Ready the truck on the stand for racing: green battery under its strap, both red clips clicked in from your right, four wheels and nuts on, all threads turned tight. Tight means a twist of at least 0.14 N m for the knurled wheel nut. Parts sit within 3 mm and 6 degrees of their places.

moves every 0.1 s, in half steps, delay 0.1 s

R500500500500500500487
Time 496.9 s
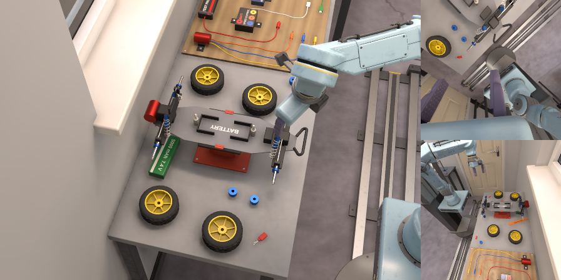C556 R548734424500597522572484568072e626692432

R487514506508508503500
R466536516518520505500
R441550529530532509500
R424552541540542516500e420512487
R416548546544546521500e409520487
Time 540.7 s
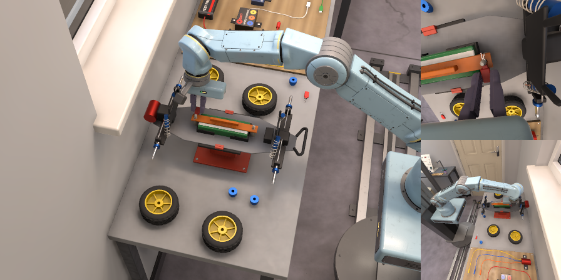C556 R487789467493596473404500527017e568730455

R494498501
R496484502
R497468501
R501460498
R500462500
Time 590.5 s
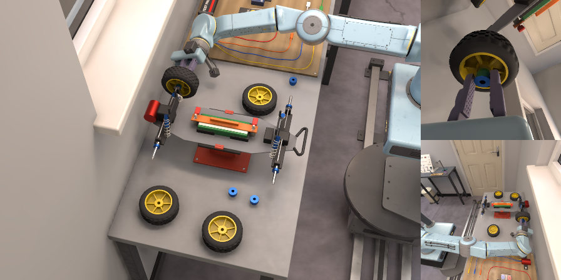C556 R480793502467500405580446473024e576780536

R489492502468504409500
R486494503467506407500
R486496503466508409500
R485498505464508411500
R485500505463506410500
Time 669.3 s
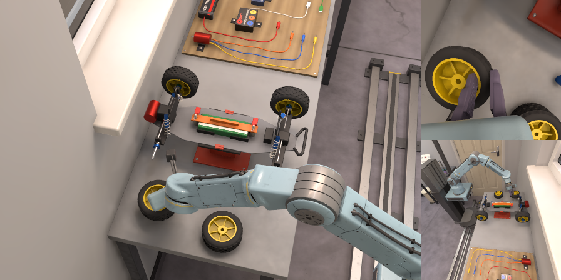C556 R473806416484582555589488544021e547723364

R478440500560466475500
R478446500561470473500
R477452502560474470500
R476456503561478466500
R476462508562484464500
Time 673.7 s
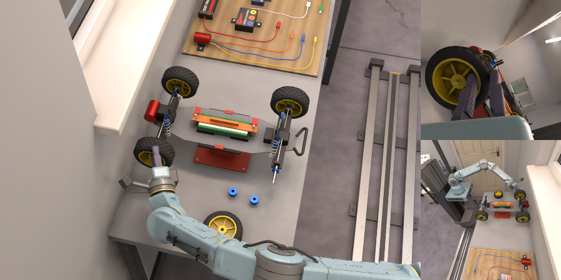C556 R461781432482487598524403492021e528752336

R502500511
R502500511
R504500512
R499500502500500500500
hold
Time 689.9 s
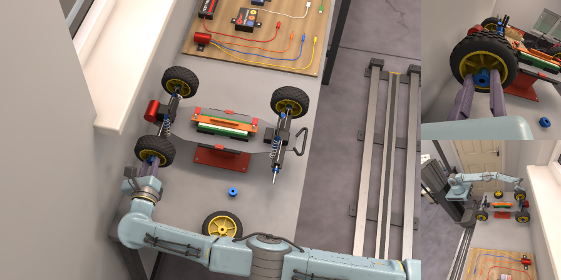C556 R461793430520499598587453482024e526779354

R500512500518498596490
R499512502518498596500e499496504
R496510502517498593500
R496510502516496595500
R494508501517496593500
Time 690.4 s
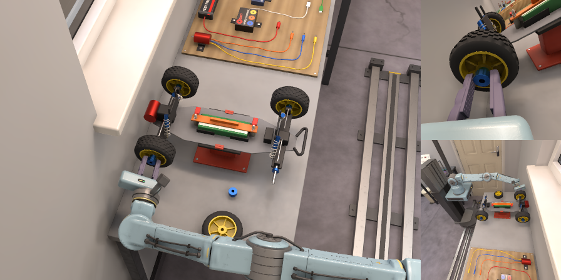C556 R461795430520500598589541482024e527780354

R493508503517496593500
R493506503516494595500
R492504502515494594500
R492504502514496595500
R492502502514496595500
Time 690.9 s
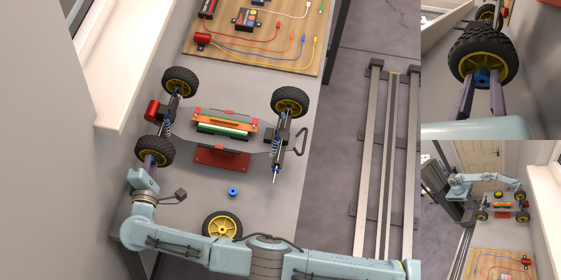C556 R459797431515499599526597497024e526780353

R492500502512494594500
R492500502509494595500
R492498502506494595500
R493496503505494590500
R496498502502496554500
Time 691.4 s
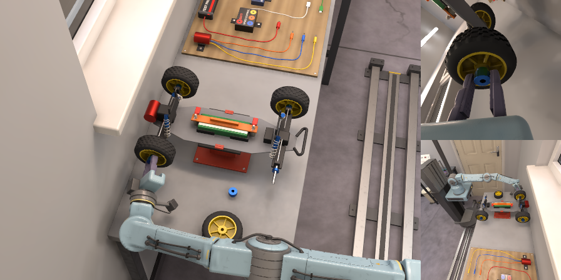C556 R456796431511498599442581508024e526781354

R500500500498500518500
hold
hold
R496504502498498492510
R493508503497496479509
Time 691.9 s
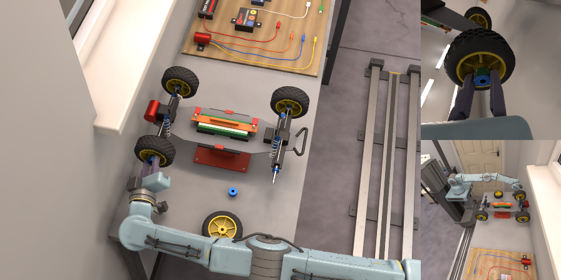C556 R456796431510499599424565508024e526781354

R497510501493498450500
R506506499491504422500
R510506499491506408500
R512506501490506407500
R514500497489508409500
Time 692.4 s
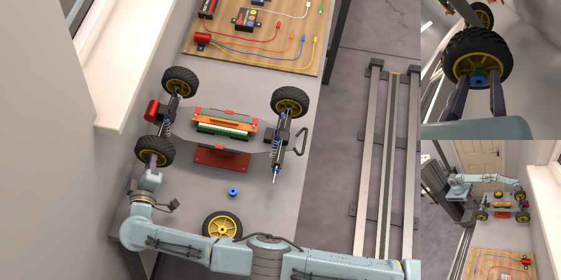C556 R456798432511499599467594504033e527783355

R511498498487508407500
R512498501485506406500
R513494499485506406500
R511492495484506408500
R508494498483506410500
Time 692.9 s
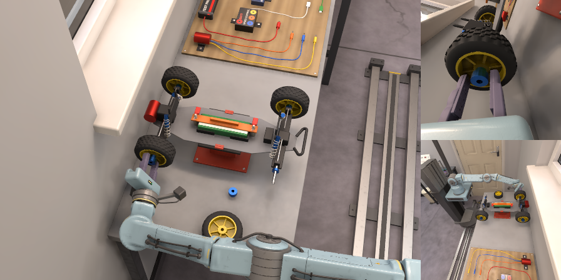C556 R460797431517500598551586491033e527782355

R508490498481506409500
R506488499481504409500
R503488499481502406500
R501486498480502407500
R498488499480500407500
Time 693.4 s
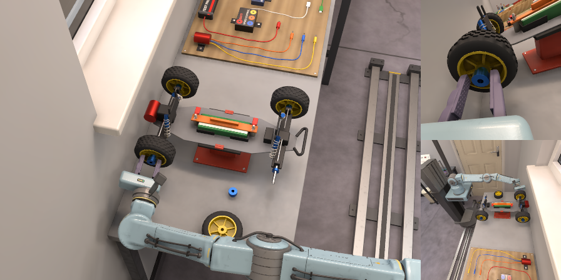C556 R461795431522499598597515479033e527781355

R496490502479498405500
R494488501481498413483
R493494503488498439500
R493502503495496478500
R497506501507498533500
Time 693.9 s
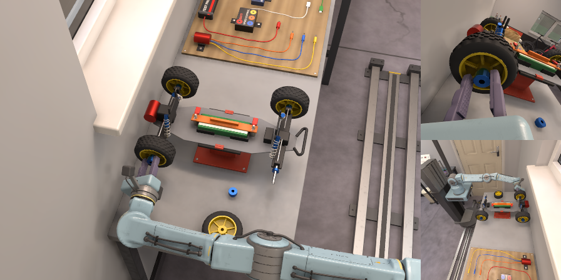C556 R460792431521499598578440483025e527781356

R500510500514500577500
R500512500519498594500
R497514501520498597490
R494514501518498596500
R493514503517496593500
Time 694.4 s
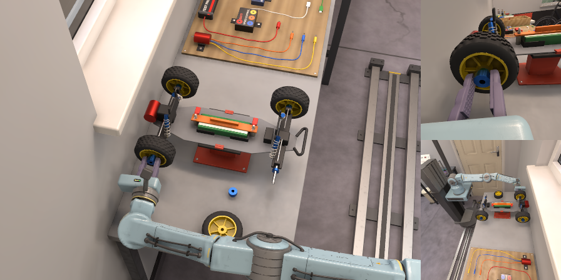C556 R461794431521499598598497479024e527782355

R492512502518494593500
R489512502517494593500
R489510502516494595500
R486508503516492595500
R486508503516492595500
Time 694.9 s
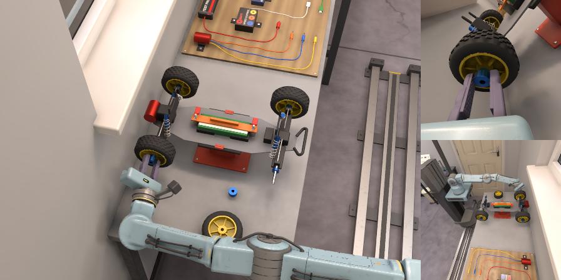C556 R460796431519500598564576488024e527783355

R486506503515492594500
R484504502514492595500
R484502502513494597500
R486500500510494598500
R487498501509492595500
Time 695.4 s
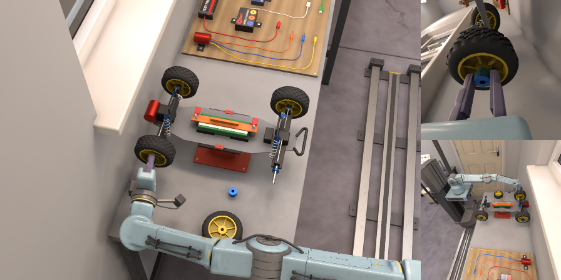C556 R458797432514498599482598504024e527784356

R487496501508492594510e499480502
R487498501504494567509e501488503
R490504501498494525500e500494500
R496508499496498473500
R506504499492502432500
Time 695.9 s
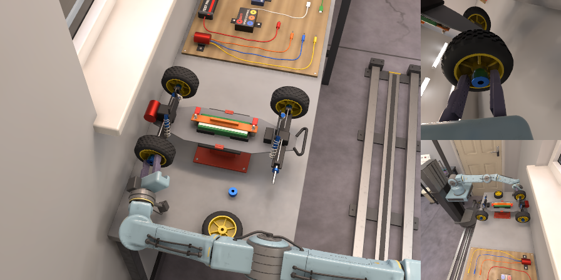C556 R455797432509499600427568507033e527783356

R512512501490506410500
R511502498490506407500
R512504501489506409500
R513500499489506409500
R513498499487508407500
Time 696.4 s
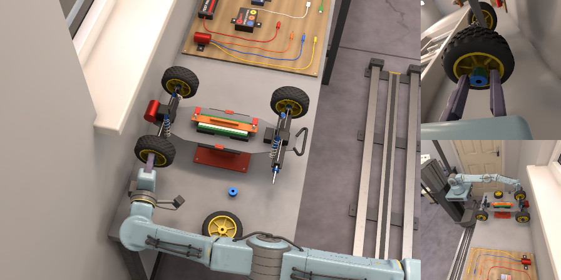C556 R457798432513500599495600501033e527783355

R511496498485508406500
R510496499484506408500
R509490497483506410500
R508490496483506410500
R507490500483504407500
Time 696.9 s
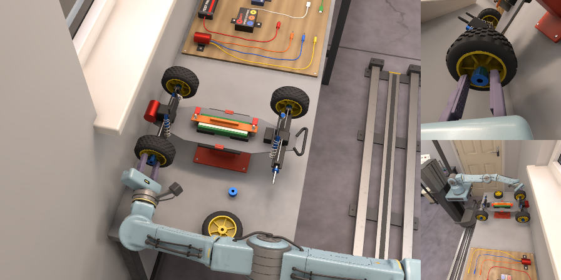C556 R460797431520500598572568486033e527783356

R504488498481502406500
R501486498480502407500
R500488500478502406500
R499488502478500406500
R496486502479498405484
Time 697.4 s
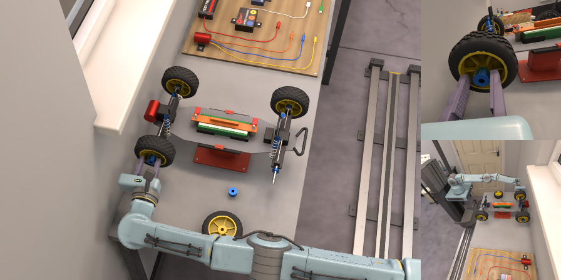C556 R461794431522499598597487478033e527782356

R494492501484496427500
R492498502491496456500
R494500501498496482500
R496504502499498494500
hold
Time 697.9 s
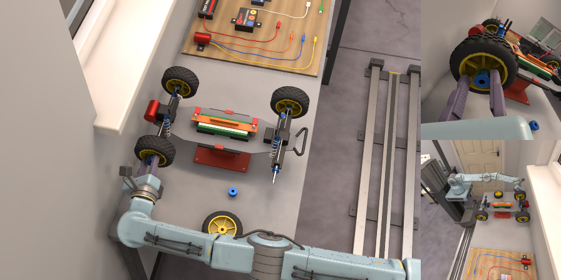C556 R460792431520499598575435484033e527780355

hold
hold
hold
R500506500508500539500
R503510499514500577490
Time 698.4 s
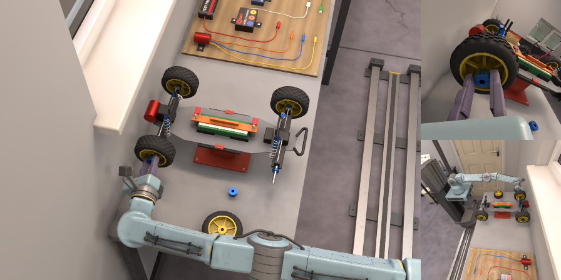C556 R460792431520499598574435485024e527780356

R503512499516500592500
R502512501517500593500
R500512500518498596500
R497512501519496594500
R494512501518496596500
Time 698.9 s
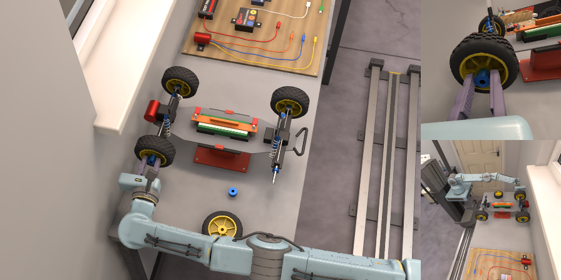C556 R461794431521499598597509479024e526780354

R493510503518496596500
R492510502518494596500
R489508502517494593500
R489506502516494595500
R489504502515492596500
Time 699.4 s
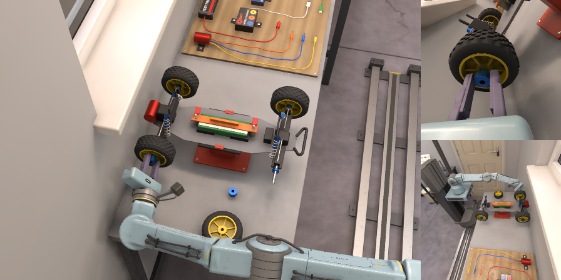C556 R460796431518500598554583490024e526781354

R487502501515492594500
R487500501514494595500
R487498501511494596500e502496508
R489496502508494596500
R490494501507494598500
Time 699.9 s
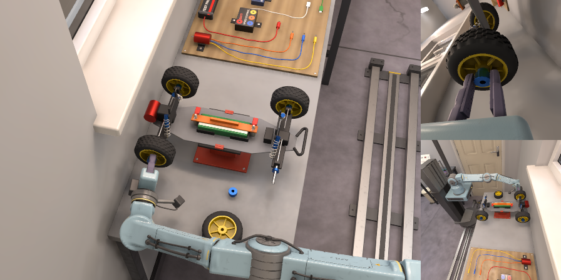C556 R457797432512498599471595505024e526781354

R490496501506494578510
R491500499501494534508
R496504499497496486500
R503508499493502442500
R507508500491504415500
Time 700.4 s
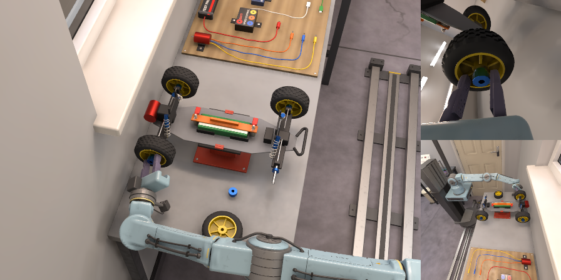C556 R456797432509499600431572507033e526780354

R512506501490506407500
R514504497489508404500
R513502499488508406500
R511500498487508407500
R511496498486506409500
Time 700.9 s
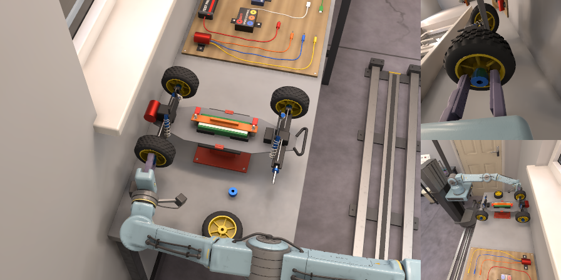C556 R458798431514500599509600499033e527782354

R513496499485506406500
R511490498484506408500
R508490498481506406500
R507488497480504407500
R504488498481504406500
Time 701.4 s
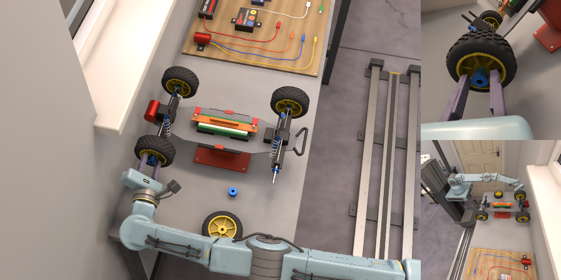C556 R461796431520500598580557484033e526780354

R501488498480502407500
R501490503483500421484
R497490501489498447500
R493500500499496490500
R494508501507496543500
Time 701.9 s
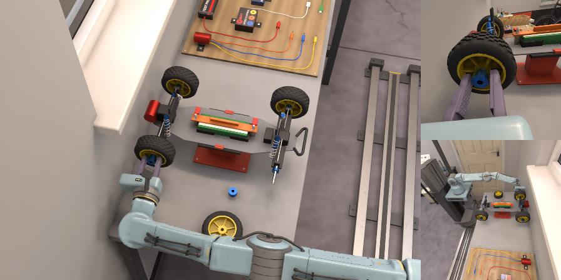C556 R462793431521499598597486479027e526779354

R497512501515498582500
R496512502518498596500
R494512501518496596500
R492510502517496593490
R491508503518494596500
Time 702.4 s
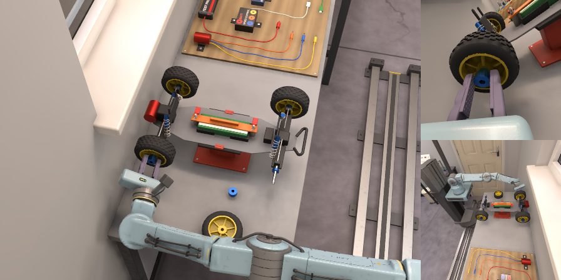C556 R461796431519500598580557484024e527781354

R491508503517494593500
R489506502514494591500
R489504502513494593500
R487502501513494593500
R487500501514494595500
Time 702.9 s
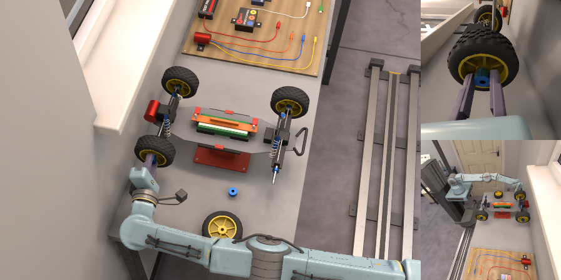C556 R459797431515500599516599498024e526781354

R487498501511494596500
R489496502509494595500
R490494501508494594510e500482500
R492496502503494564509
R493500500500494522500
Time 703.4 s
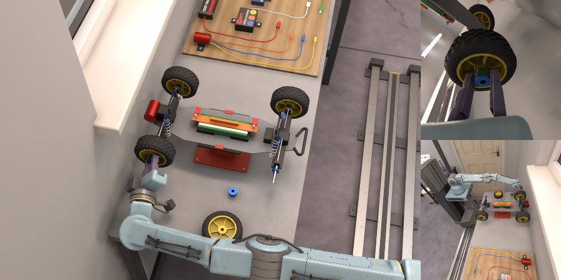C556 R456796432511498599435575508025e527782354

R497506501495498471500
R506510499493502431500
R512508501492506411500
R511504498491506405500
R512504501488508406500
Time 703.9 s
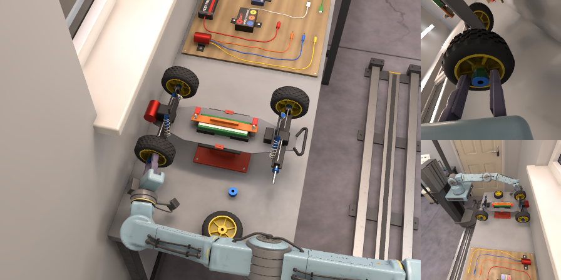C556 R457797432511499599462592505033e526781354

R513500499487508407500
R513500499486508409500
R512496496486506409500
R511494498484506405500
R509490497484506405500
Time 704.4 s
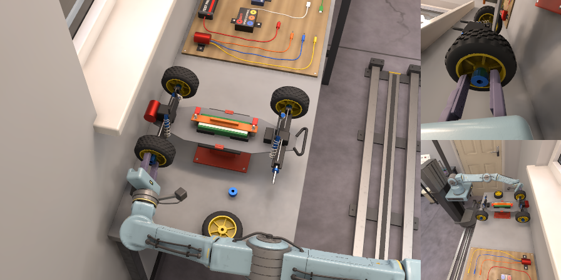C556 R460798431517500599546589492033e527781354

R508490498483506407500
R506488499481504406500
R503488499480502407500
R501488498480502410483
R498490499484500430500
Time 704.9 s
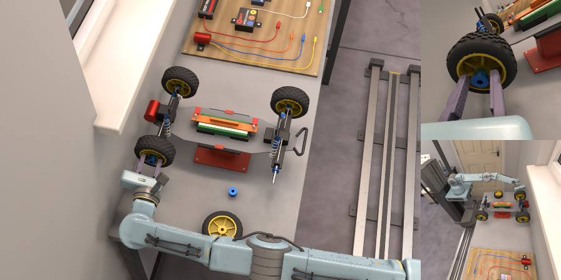C556 R462795431521499598596519479033e526779354

R496496502490498457500
R494498501496496481500
hold
hold
hold
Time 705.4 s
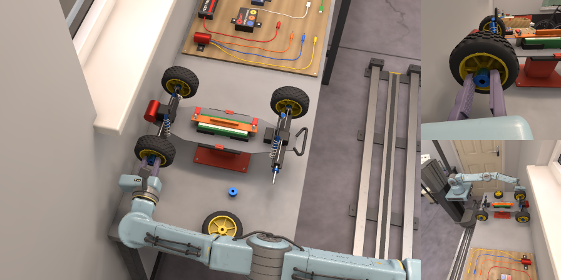C556 R461793431520499598596482480024e526779354

R500500500500500500490
hold
hold
R500504500507498540500
R497510501516498580500
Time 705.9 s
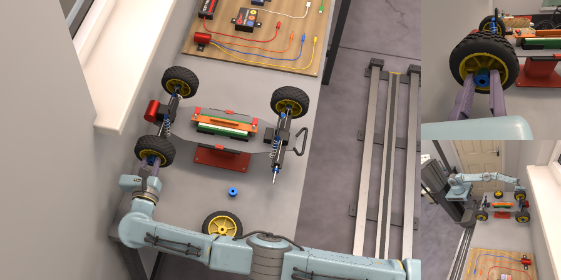C556 R461793431520499598597485480024e526779354

R497510501519498594500
R494510501519496599500
R493510503517494598500
R492508502517494593500
R491506503517494590500
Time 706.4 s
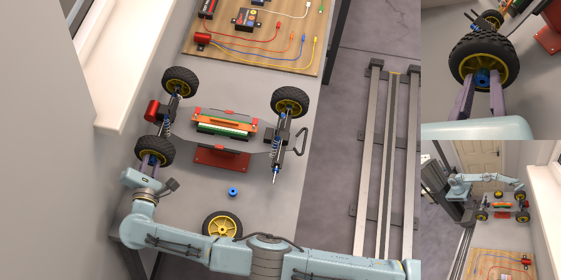C556 R460796431519500598572568486024e526780354

R489506502517494590500
R489504502514494591500
R489502502513494593500
R489500502512494594500
R489498502511494596500
